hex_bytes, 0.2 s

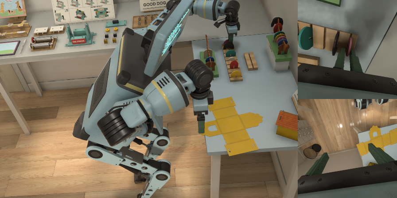R 70 941 815, 0 100 0, 2 0 100, 110. L 321 1222 1612, 0 100 0, 0 0 100, 15. Base. Camera 1268, -9 71 70, 99 12 0

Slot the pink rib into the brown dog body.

8008008008008008000007FF7FD7FC8187F57FFFFF800800800
